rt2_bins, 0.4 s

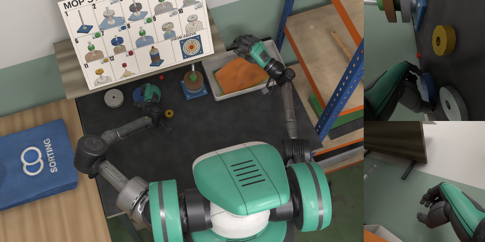R 710 -119 134, 62 71 -34, 27 21 94, 20, tips 15 29 124, 21 64 125, 4 65 125, -12 64 122, -28 67 109. L 618 265 13, 48 59 -65, -78 62 -1, 47, tips 15 -4 125, 15 -86 126, 6 -45 63, -10 -42 56, -22 -41 51. Base. Camera -278 143 1709, 41 -1 -91, -12 -99 -4

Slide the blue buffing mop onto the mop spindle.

0 128 128 128 128 128 128 201 128 128 128 128 128 128 128 128 128 128 128 128 128 128 128 126 127 154 128 128 128 170 128 128 128 128 128 128 128 128 128 128 128 128 128 128 128 128 128 128
